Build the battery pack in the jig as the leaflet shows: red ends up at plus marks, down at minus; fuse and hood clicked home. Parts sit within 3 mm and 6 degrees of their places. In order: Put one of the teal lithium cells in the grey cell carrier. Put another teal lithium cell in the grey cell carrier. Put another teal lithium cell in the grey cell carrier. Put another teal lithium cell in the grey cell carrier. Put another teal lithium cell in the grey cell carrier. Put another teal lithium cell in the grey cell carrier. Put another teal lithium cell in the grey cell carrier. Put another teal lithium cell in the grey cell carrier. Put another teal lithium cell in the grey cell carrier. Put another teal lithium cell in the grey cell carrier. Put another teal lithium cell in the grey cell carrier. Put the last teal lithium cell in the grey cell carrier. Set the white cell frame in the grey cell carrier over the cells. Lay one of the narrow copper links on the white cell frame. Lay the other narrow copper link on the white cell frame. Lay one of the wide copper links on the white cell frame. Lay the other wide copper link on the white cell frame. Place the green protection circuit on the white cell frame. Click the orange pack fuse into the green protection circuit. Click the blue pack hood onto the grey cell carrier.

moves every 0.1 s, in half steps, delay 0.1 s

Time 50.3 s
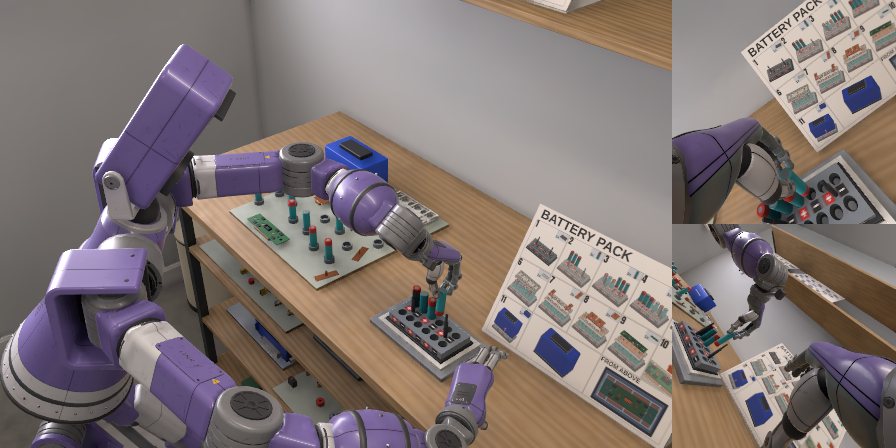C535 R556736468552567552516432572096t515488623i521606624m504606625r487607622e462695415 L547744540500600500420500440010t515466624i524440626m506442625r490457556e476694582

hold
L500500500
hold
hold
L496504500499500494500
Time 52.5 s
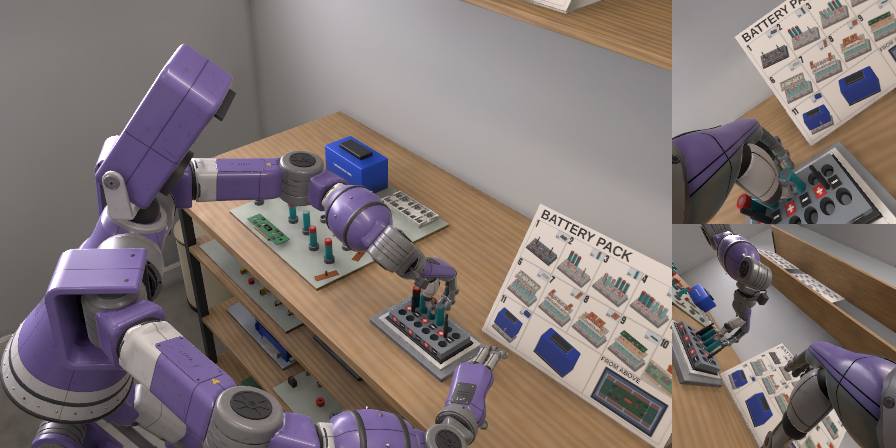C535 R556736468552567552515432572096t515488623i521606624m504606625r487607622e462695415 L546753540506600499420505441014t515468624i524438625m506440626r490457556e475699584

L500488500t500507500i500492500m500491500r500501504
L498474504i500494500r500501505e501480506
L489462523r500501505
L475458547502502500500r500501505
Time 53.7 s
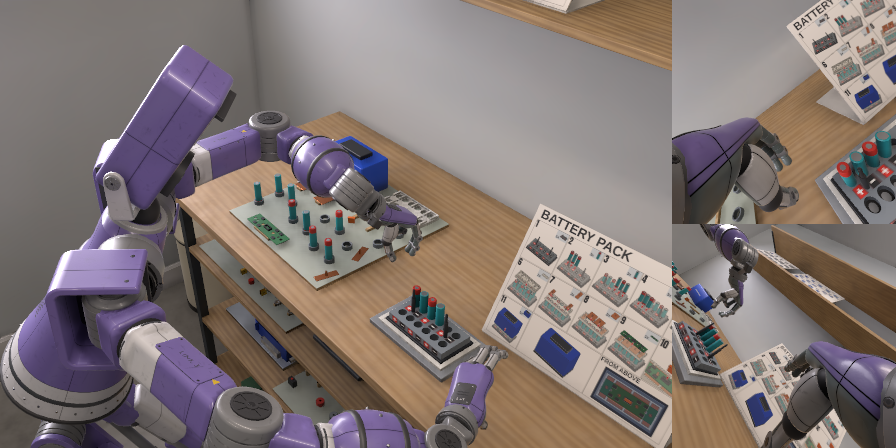C535 R556736468552567552515432572096t515488623i521606624m504606625r487607622e462695414 L526741577504600500412503452030t515475624i523431626m506431626r490460566e450692625

L445500601500512502500
L445500601500512504500
L445500603500512504500
L447500601500512502500
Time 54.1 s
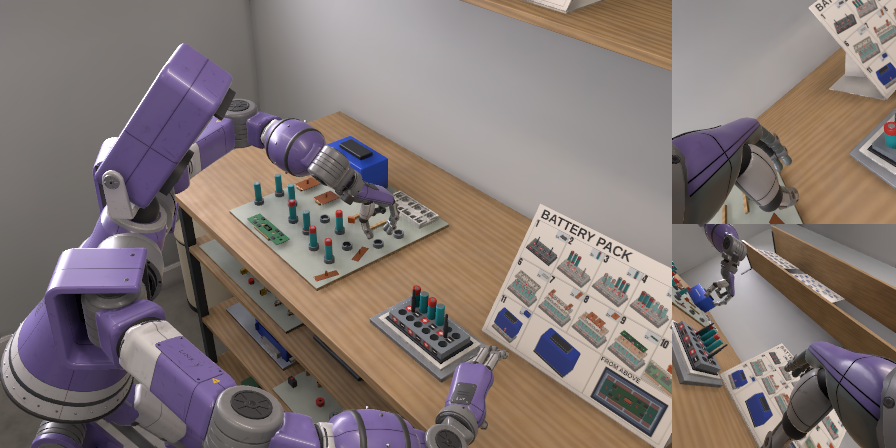C535 R556736468552567552515432572096t515488623i521606624m504606625r487607622e462695415 L514741598503600500409502460030t515475624i523431626m506431626r490460566e429691638

L447502601500510502500
L447504601500510504500
L447508603500512504500
L447514599500512502500
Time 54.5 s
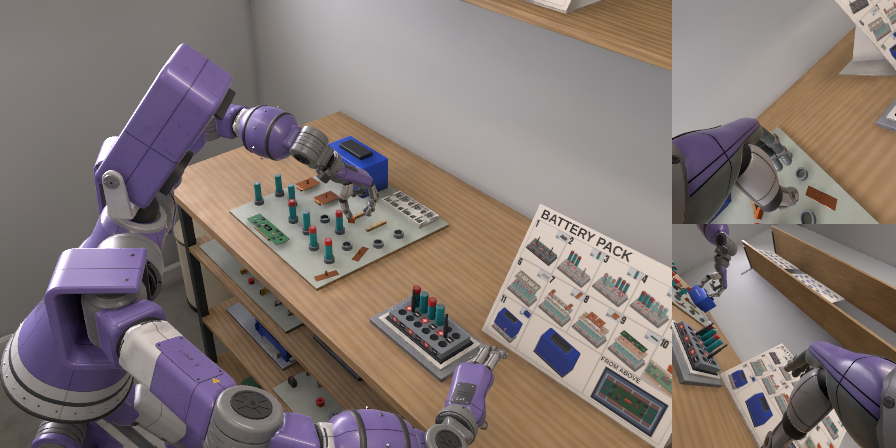C535 R556736468552567552515432572096t515488623i521606624m504606625r487607622e462695415 L503741619501600500406501467030t515475624i523431626m506431626r490460566e408690644

L453524586
L463530569500502500500
L479532543
L492530517
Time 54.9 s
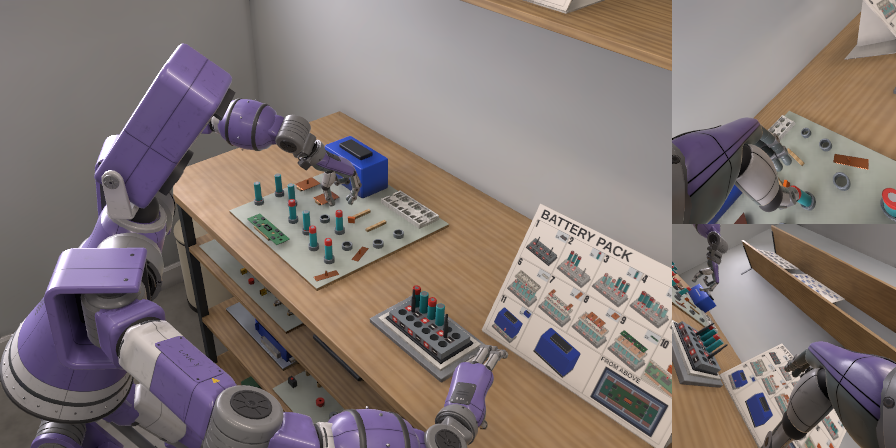C535 R556736468552567552515432572096t515488623i521606624m504606625r487607622e462695415 L495746634500600500404500471030t515475624i523431626m506431626r490460566e398689644

L498520502
hold
hold
L500500500
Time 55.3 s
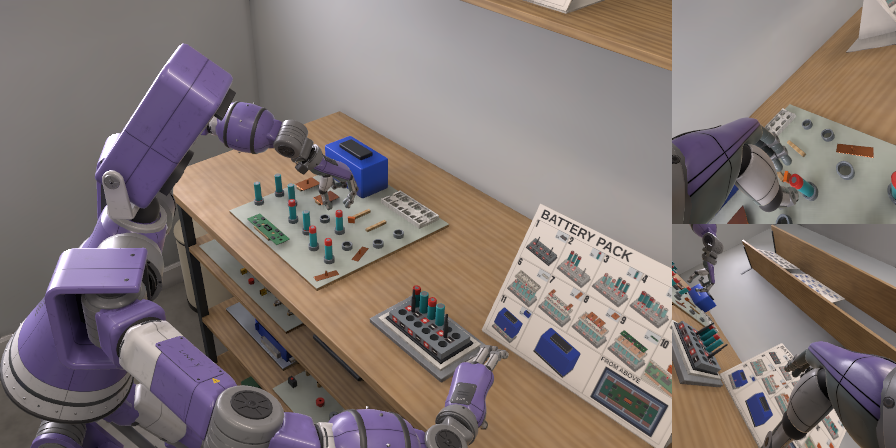C535 R556736468552567552515432572096t515488623i521606624m504606625r487607622e462695415 L493750636500600500404500471030t515475624i523431626m506431626r490460566e397689644

L500504500t500497500i500503500m500503500
L502518498500502500500t500495500i500506500m500506500
L504532498t500495500
L504530498t500495500i500506500m500506500
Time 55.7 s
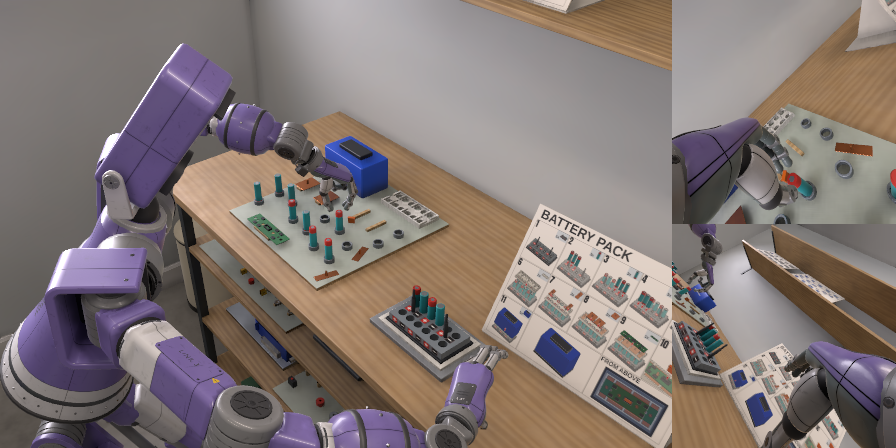C535 R556736468552567552515432572096t515488623i521606624m504606625r487607622e462695415 L494753636500600500404500472020t515471624i523436626m506436626r490460566e398690644

L502518500502500500500t500496500i500506500m500506500
L500508500t500496500i500506500m500506500
Lt501500500i500506500m500506500
Lt501496499i500502499m500502499
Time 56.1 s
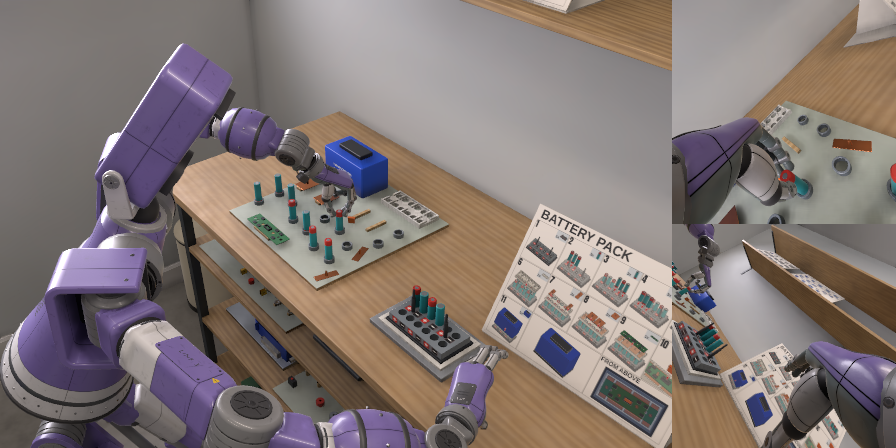C535 R556736468552567552515432572096t515488623i521606624m504606625r487607622e462695415 L494756636500600501404501472013t515469625i524441626m506441626r490460566e398690644

Lt501490497i499503498m500502498r500500498
Lt501484495i499504498m500504497r500500497
L500498500i499506498r500500497
L500482500t501487496i499507498m500506497r500500497
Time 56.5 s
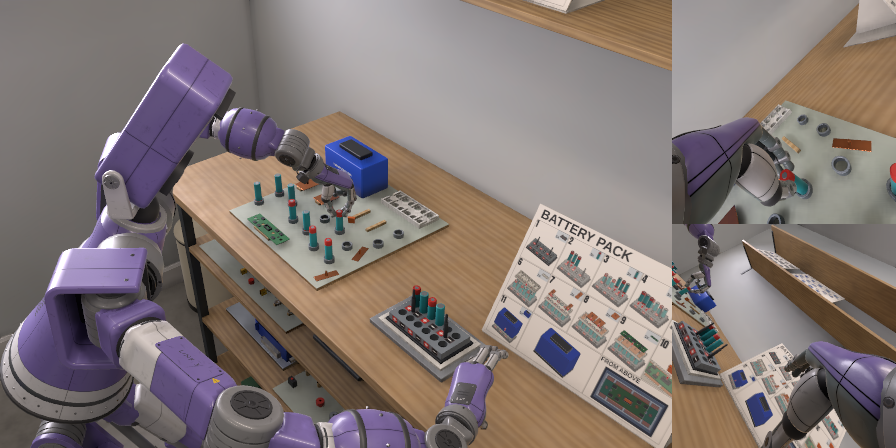C535 R556736468552567552515432572096t515488623i521606624m504606625r487607622e462695415 L494756636500600501404500472011t515467624i524441626m506441625r490460563e398690644

L502462496m500507497r500500497
L513448476r500500497
L527442453r500500497
L540448429
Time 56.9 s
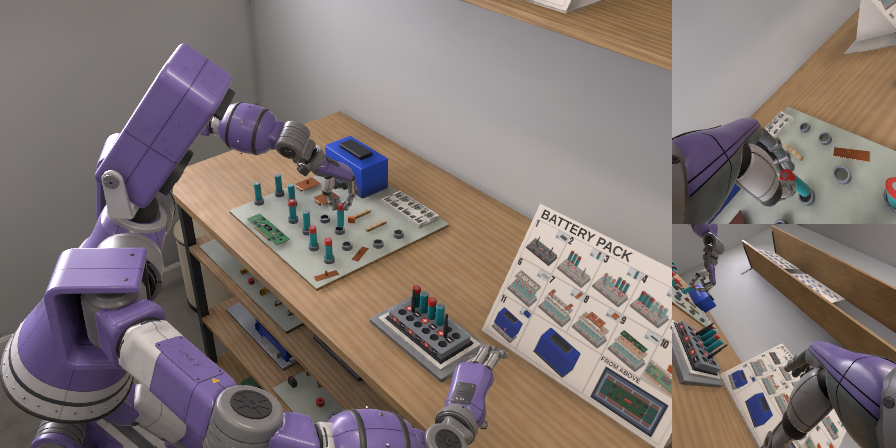C535 R556736468552567552515432572096t515488623i521606624m504606625r487607622e462695415 L497746631500600501404501472011t515467624i524442626m507441625r490460559e400689644

L547456416r500499498
L550462410500498500500e583500491
L550466408e585492486
L552468408r500499499
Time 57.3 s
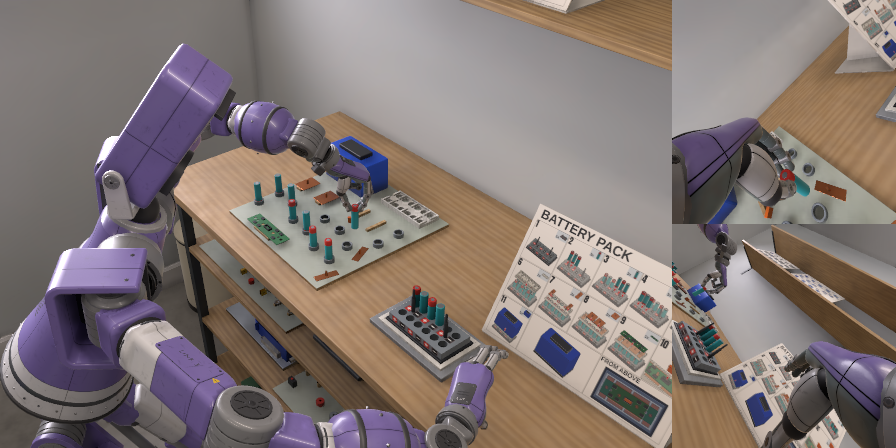C535 R556736468552567552516432572096t515488623i521606624m504606625r487607622e462695415 L506738613500600501404501471011t515467624i524442626m507441625r490459557e416689642

L552472406
L552474408
L550474408500498500500
L552474406
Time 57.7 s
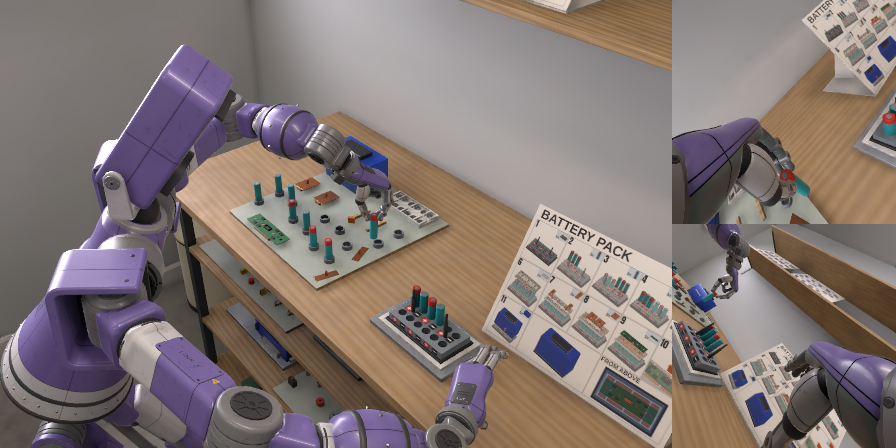C535 R556736468552567552516432572096t515488623i521606624m504606625r487607622e462695414 L516733596500600501404500471011t515467624i524442626m507441625r490458556e430689638

L550476408e584482446
L552476406r499499499
L552474406
L552478406500498500500
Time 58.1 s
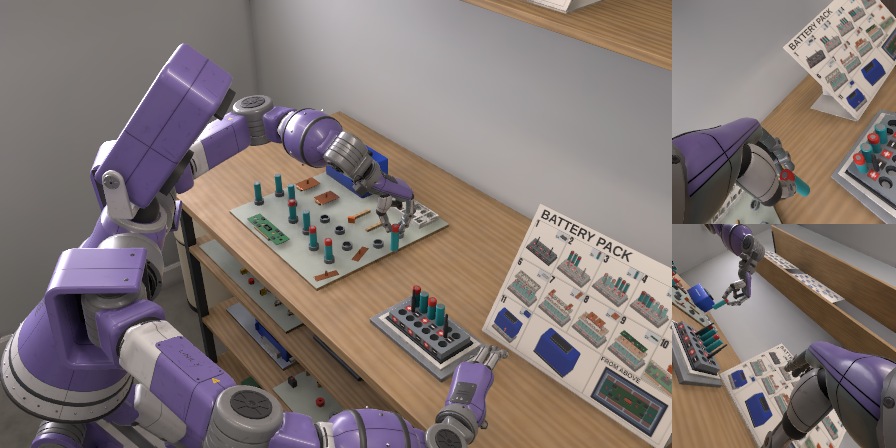C535 R556736468552567552515432572096t515488623i521606624m504606625r487607622e462695415 L527728577500600501405500470011t515467624i524442626m507441625r490457556e449686627

L552480406
L552486408e561486419
L554492403e558488411
L552504406500498498500e552498408
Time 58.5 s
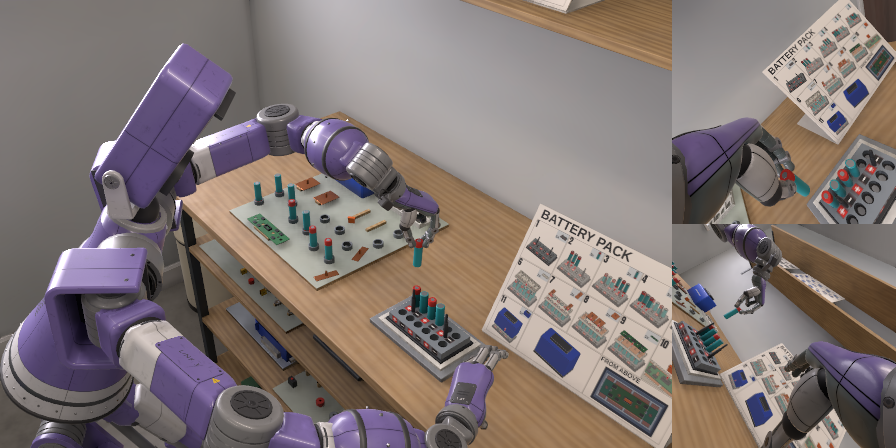C535 R556736468552567552516432572096t515488623i521606624m504606625r487607622e462695415 L538724557500600501405500469011t515467624i524442626m507441625r489457556e464683610

L550522408e544510408
L545544418e535520416
L537568433e526532429
L525578457e515538452
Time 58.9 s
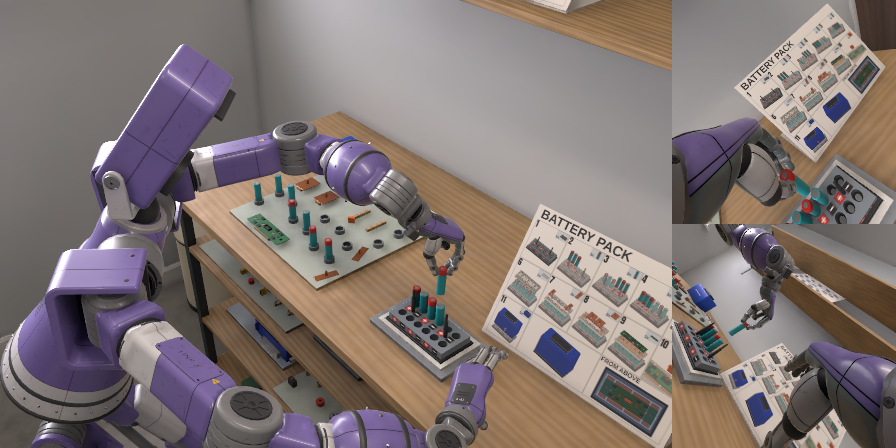C535 R556736468552567552516432572096t515488623i521606624m504606625r487607622e462695414 L548732538500600501405500468011t515467624i524442626m507441625r489457556e475686587

L514578478
L505558493
L500542498
hold
